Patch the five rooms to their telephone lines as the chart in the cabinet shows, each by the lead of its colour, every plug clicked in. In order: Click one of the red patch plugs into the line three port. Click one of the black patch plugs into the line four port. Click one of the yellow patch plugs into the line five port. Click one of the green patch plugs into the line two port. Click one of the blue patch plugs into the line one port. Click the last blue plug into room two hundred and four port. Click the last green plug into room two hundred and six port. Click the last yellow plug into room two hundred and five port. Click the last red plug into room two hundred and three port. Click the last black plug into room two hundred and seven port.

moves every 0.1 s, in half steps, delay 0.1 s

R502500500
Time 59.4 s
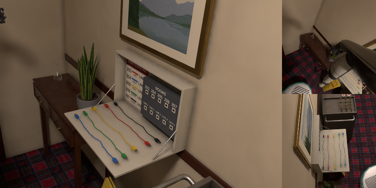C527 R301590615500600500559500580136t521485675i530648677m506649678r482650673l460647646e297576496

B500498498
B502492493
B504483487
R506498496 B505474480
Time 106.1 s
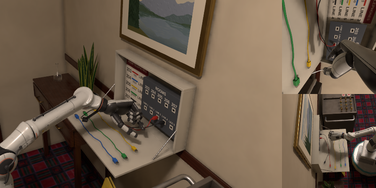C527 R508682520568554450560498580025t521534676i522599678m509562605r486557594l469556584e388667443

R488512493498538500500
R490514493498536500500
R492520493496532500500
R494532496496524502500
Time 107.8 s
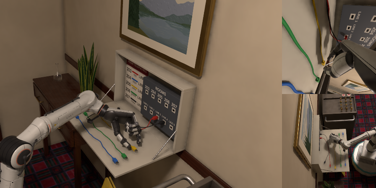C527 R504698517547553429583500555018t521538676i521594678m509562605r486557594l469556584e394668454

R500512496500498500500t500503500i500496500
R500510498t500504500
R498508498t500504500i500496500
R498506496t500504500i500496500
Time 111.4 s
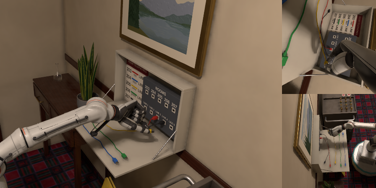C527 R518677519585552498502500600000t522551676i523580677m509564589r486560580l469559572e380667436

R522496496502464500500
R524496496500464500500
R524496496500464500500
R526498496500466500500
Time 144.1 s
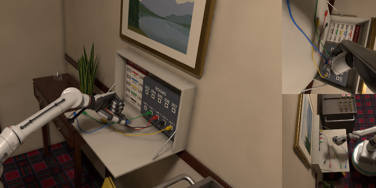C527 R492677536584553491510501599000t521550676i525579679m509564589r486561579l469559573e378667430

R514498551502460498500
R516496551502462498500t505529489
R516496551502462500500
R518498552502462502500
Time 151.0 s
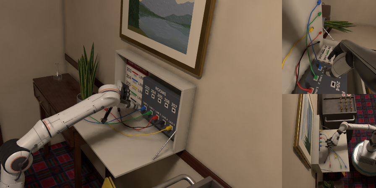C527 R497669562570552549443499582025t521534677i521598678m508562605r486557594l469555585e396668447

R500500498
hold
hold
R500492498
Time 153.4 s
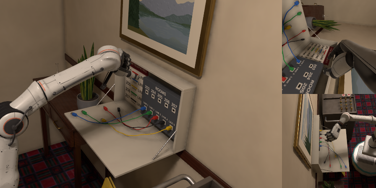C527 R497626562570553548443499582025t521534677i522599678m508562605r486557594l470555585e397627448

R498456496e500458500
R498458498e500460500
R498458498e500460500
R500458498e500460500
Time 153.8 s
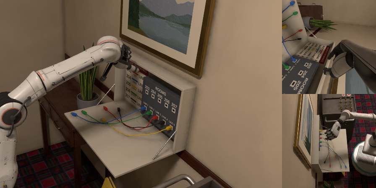C527 R497617562570553548443499582025t521534677i522599678m508562605r486557594l470555585e397618448

R500458496e500460500
R498460496e498460500
R498466496e496460498
R498476498e496464498
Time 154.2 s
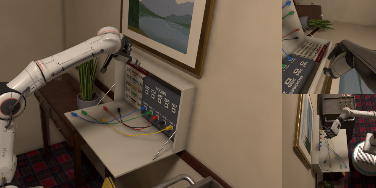C527 R497609562570553548443499582025t521534677i522599678m508562605r486557594l470555585e397609448

R500488498e498480498
hold
hold
R498496496
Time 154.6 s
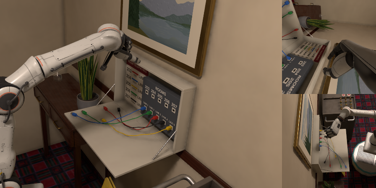C527 R497608562570553548443499582025t521534677i522599678m508562605r486557594l470555585e396607447

hold
hold
Rt500499500i499502500
Rt500490502i499513502
Rt500473503i499530502
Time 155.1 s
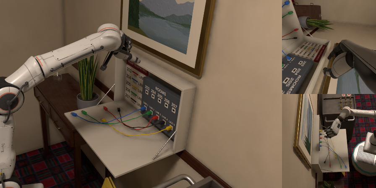C527 R497608562570553548443499582026t521533677i522600678m508562605r486557594l470555585e396607447

Rt501461500i500537500
Rt501462497i501535496
Rt501475496i501521496
Rt500488497
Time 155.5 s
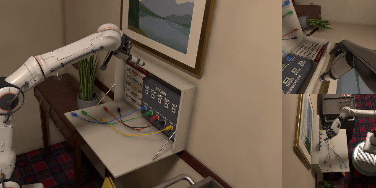C527 R497608562570553548443499582083t521496678i521638679m508562605r486557594l470555585e396607447

hold
hold
R490506499500504506500t500505501i500495501
R480518502499508512500t500511501i500490501
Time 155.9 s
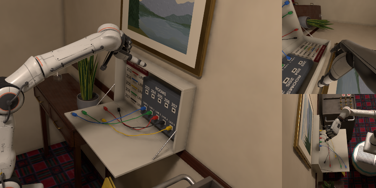C527 R497608562570553548444499583099t521484675i522647677m508562605r486557594l470555585e396607447

R467528506500510520500t500516501i500487501
R459536507500512526500t500514500i500490499
R457538507500516526500t500513500i500491499
R457542509500516528500t500513500i500489500
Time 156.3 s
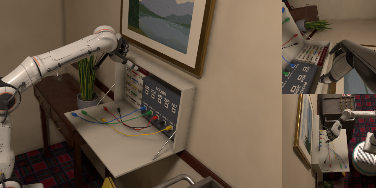C527 R491615563565563543451492587076t522500676i522633678m508562605r486557594l470555585e393606446

R457542509500514528500t500515500i500487500
R459542509500514528500t500512500i500487500
R459540507500514528500t500510496i500488494
R459542507500516528500t500509491i500488486
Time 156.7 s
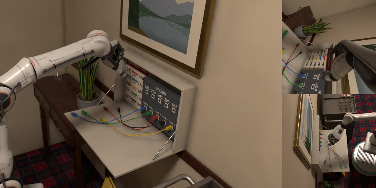C527 R481625565555575536464483592052t522517676i522618678m508562605r486557594l470555585e390606444

R459542507500516528500t500510484i501488480
R459542509500514528500t501507486i502489485
R459542509500514528500i501496492
R459542507500514528500t502506493i501497498
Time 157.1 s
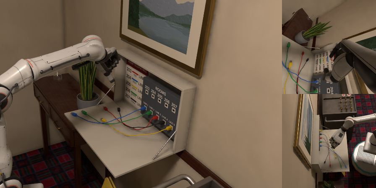C527 R472635567541586530480477595031t522529662i523601658m508562605r486557594l470555585e388606442

R461542507500514526500
R461544507500514528500i500498500
R459544507500516528500t500502499
R459542507500516528500
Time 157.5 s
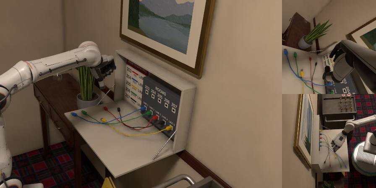C527 R461647570523594525499474597024t524535655i524598656m508562605r486557594l470555585e387606441

R459542507500514528500
R461542509500514528500
R459544509500514528500
R459542507500514528500
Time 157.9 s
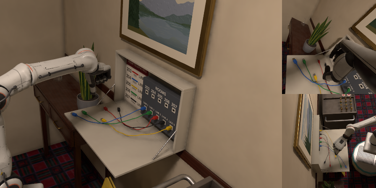C527 R451657572505597523515476596023t524536655i524598656m508562605r486557594l470555585e387606441

R459542507500516528500
R461544507500516526500
R461544507500514526500
R459544507500514528500
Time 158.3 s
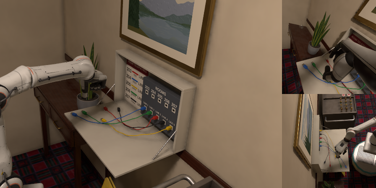C527 R443666574490597523529480594023t524536655i524598656m508562605r486557594l470555585e387606441

R459544507500516528500
R459544507500516528500
R459544507502516528500
R459546507502516528500
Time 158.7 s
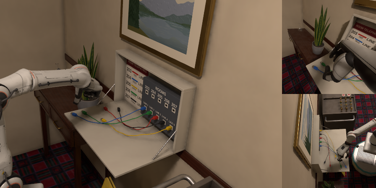C527 R431677577470592526545490589023t524536655i524598656m508562605r486557594l470555585e387606442

R463546507500514524500
R467546506500512520500
R478548502501508516500
R488548499499504510500
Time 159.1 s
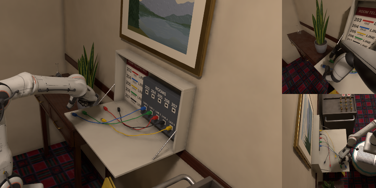C527 R423688579457585530555498583023t524536655i524598656m508562605r486557594l470555585e388606444

R496540498500502504500
R498528498
R500514496
hold
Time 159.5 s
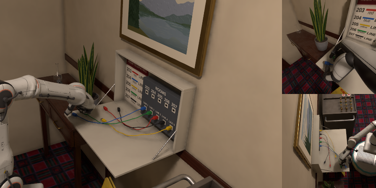C527 R422696579455584530556500583023t524536655i524598656m508562605r486557594l470555585e389606446

hold
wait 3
R500498500
hold
hold
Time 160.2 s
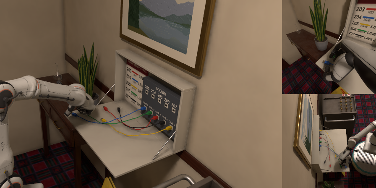C527 R422696579455584531556500583023t524536655i524598656m508562605r486557594l470555585e389606446

hold
R500506502t501505500i501495500
R502516504
R502520506i500495500
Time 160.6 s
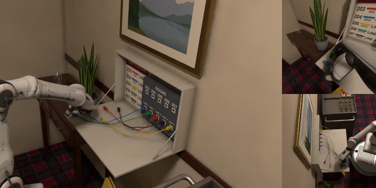C527 R422697580455584530556500583020t524538655i524596657m508562605r486557594l470555585e389606447

R502518506t500502500i500495500
R502516506i500495500
R502516504t500502500i501495500
R502514504t500503500i501494500
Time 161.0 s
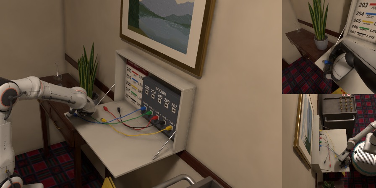C527 R422701582455584530556500583014t524541655i524591657m508562605r486557594l470555585e391607450

R500512502t500503500i501494500
R500508500t500503500i501494500
R500506498t500503500i501494500
Rt500504500i500494500
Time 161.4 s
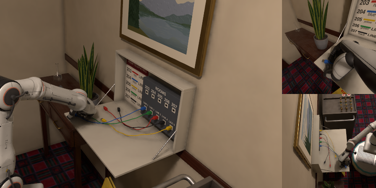C527 R423704583455584530556500583007t525545655i526584657m508562605r486557594l470555585e392607452

Rt500504500i500494500
R500490498t500504500i500494500
R500480498t500502498i500496497
R500468498t501510495i502490493m500500497r500501497l500501497
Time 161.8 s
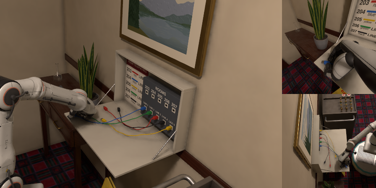C527 R423703583455584531556500583002t524548656i526579658m508562605r486557594l470555585e392607452

R500464498t502517491i503484489m500500495r500500496l501500496
R500468498t502519491i503483490r500500496l501501496
R498476498t502520491i504482490m500500495r500500496l501501496
Rm500500496r500500496l501501496
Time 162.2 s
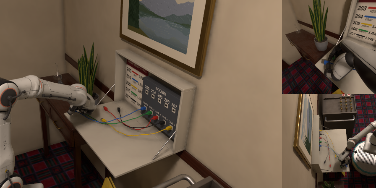C527 R423696582455584531556500583000t524549654i531578657m509562599r486557589l470556580e390606449

R500494498i499482489m501500496r500500496
Rt505520490m500500496r500501496l500501497
Rt505516492i503484491m500500496r500501496l500500497
Rt504511494i502489493m500500496r499501496l500501497
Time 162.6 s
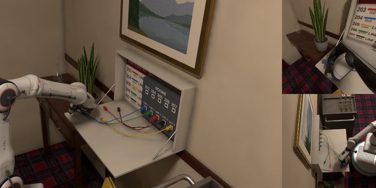C527 R423695583455584531556500583000t522549655i526578657m509562594r487557584l470558576e390606449

Ri502489494m500500496r499501496l500501497
Rm500501496
Rt503512494r500502498l500501498
R500488498500502500500
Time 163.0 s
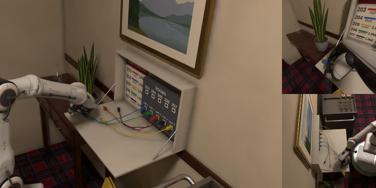C527 R423695583455584531556500583001t524548655i526578657m509563590r486558581l469559573e390606449

R504472496t503513494i503488493m500501500r500502499l500501499
R513458493500508500500t503514494i503487493r499502499
R525456488500514500500t503515493i503486492
R537460483500522500500t503517492i502485491
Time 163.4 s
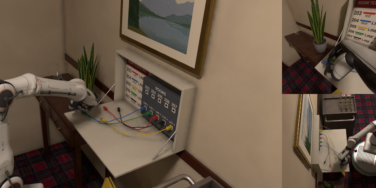C527 R425689582456584533560500580001t524548655i528578657m509564589r486560580l469560572e389606447

R548470478500530500500t503519491i502483490
R554474476500536500500t503520490i501482489
R554476476500536500500
R554478476500536498500
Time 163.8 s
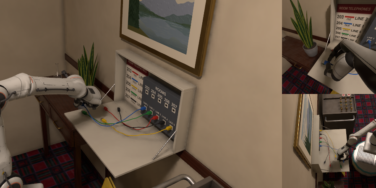C527 R437682577466583544579501561001t524549656i526578658m509564589r485561579l469560572e385606439

R556478476498536498500t504520489
R554478476498536500500
R554476476498536500500
R554478476498536498500
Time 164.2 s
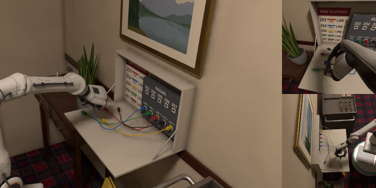C527 R448678573476583551591501541001t524549655i527578657m509564589r485561579l469560572e384606437

R554478476498538498500
R554476478500538498500
R556476478500538498500
R556478478498536500500
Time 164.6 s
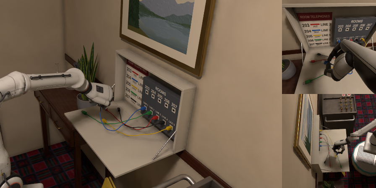C527 R463672568493583556599501511001t524548655i527577657m509564589r485561579l469560572e384606436

R554478478498536500500
R554478476498538498500
R554478478498538498500
R554478478498538500500
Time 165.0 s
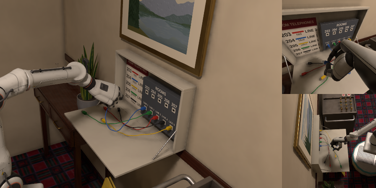C527 R475667563508583555599502483001t524548655i527578657m509564589r485561579l469560572e386606440

R554478478498538500500
R554478478500536500500
R554478478500536500500
R554478478498538500500
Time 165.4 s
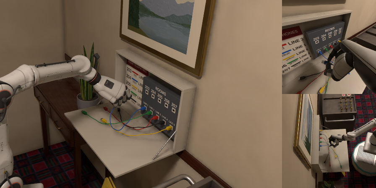C527 R488662559522583552590503457001t524548656i527578657m509564589r485561579l469560572e390606447

R554478480498538500500
R556480480498538500500
R556480480498536500500
R554480482500536500500
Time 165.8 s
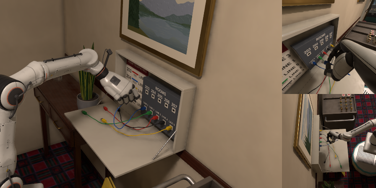C527 R499658555533583544577503437001t524548656i527578657m509564589r485561579l469560572e394608454

R553482484500536500500
R550492496498532500500
R545504511498526500500
R539512521500520500500
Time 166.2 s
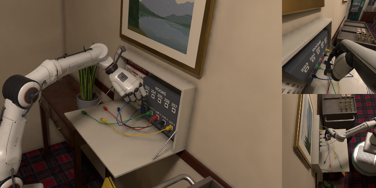C527 R511655552543584534559503419001t524548656i527578657m509564589r485561579l469560572e403612466

R534514525500514498500
R527510520
R517504513500502500500
R508498505t505521488i503483489
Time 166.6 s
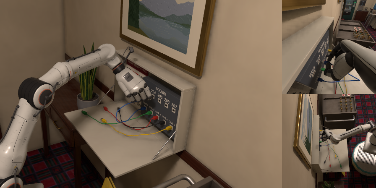C527 R518658558546584530552503414001t525548656i527578657m509564589r485561579l469560572e411620479

Rt504519490i502484491
Rt503517491i502487492m500500499r500501499
Rt502515493i502489494
R498498498500500498500
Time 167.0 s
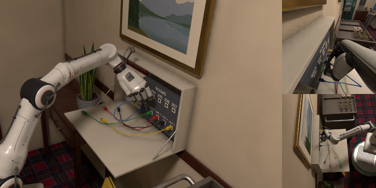C527 R519658558546584530552503414001t526548656i526578658m509564588r486561579l469560572e411620479

hold
Rt502514492
hold
R500496498500496500500
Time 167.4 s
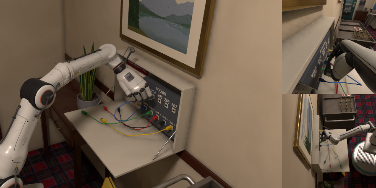C527 R519658558546583530552502414001t526548656i526578658m509564588r486561579l469560572e411620479

R502496502498488502500
R504496502496488502500
R504498502498494500500
R506498502
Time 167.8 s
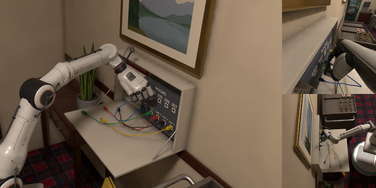C527 R520658559544584532557501418001t526548655i526578658m509564588r486561579l469560572e411620479

R506498502
R508496503
R510496505
R510498505t503516492i503486492m500500501
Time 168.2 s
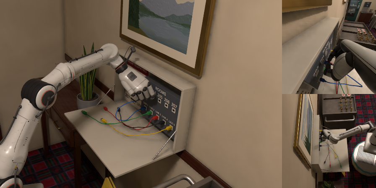C527 R521657560544584532557501418001t525548655i526578658m509564588r486561579l469560572e413621480

Rt503518491i503484491
Rt503520490i503483489
R502500500i504482489
hold
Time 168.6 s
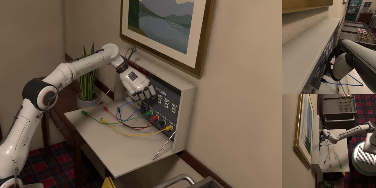C527 R522657560544584532557501418000t525550655i531578658m509564589r486561579l469560572e413621481

Ri497481487
Rt505518491i502482489
R498498498
Rt504519490i501481488
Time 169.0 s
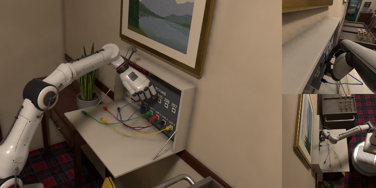C527 R522658560544584532557501418000t525550655i530578658m509564589r486561579l469560572e413622481

R500498504i499480487
R503500508
R507500509
R511500509i503481488
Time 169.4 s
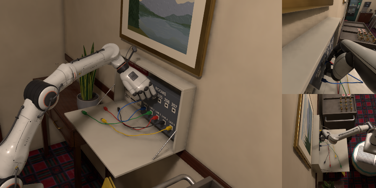C527 R522657561544584532557501418001t525549655i527579658m509564589r486561579l469560572e414622482

R513502509
hold
hold
hold
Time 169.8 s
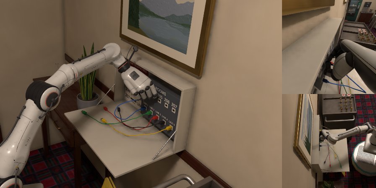C527 R524657562544584532557501418001t525549655i526579658m509564589r486561579l469560572e415624483

hold
hold
hold
R502502502
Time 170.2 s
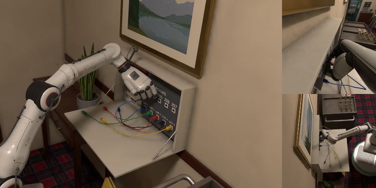C527 R524657562544584532557501418001t526549655i526579658m509564589r486561579l469560572e415624483

R500502502t502515493i503486492
Rt501505498i501495498
Rt500499500i500501500
Rt500498500
R500502500t500497500i500502500
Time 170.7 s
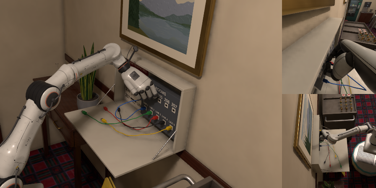C527 R524657563544584532557501418002t526549655i526580658m509564589r486561579l469560572e415624483

Rt500496500i500503500
Rt500496500i499507500m500499502r500499502l500499502
Rt499499500i498508499m500499508
Rt499502500i499505499m500497511r500497509l501497507
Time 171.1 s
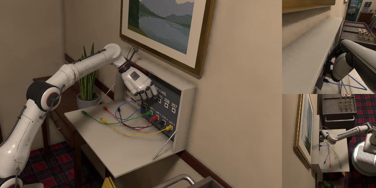C527 R524658563544584532557501418009t526544655i525586657m509563592r486560581l468559573e415624483

Ri500500499m500498510r500498505l502496507
R496494496m500500508r500498509l501498508
R491488491m500500503r500499507l500500504
R485480485t500497500i500503500m500501503l500501504
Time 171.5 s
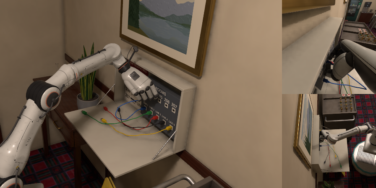C527 R524658563544584532557501418006t525547655i525587657m509561603r486558589l469556581e415624483

R474468476t499491500i499508500m500501502r500500503l501500502
R462462471t499489501i499510500
R450462468500498500500r500500501l501499501
R442468472500492500500t500496500
